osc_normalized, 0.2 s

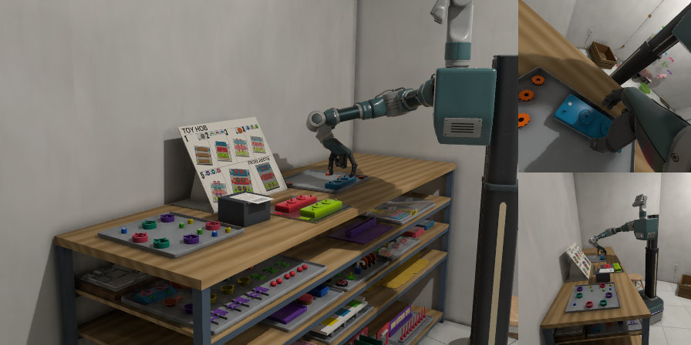R 431 -327 53, -1 0 -100, -96 28 1, 69, tips 15 5 125, 24 88 125, 6 88 125, -10 40 66, -21 39 59. Base. Camera 139 1825 484, 27 -94 -20, -96 -28 0

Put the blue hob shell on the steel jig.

[-0.002, 0.002, -0.097, 0.000, 0.000, 0.000, -0.43, 0.000, 0.000, 0.000, 0.000, 0.000, 0.000, 0.000, 0.000, 0.000, 0.000, 0.000, 0.000, 0.000, 0.000, 0.000, 0.000, 0.000, 0.000]
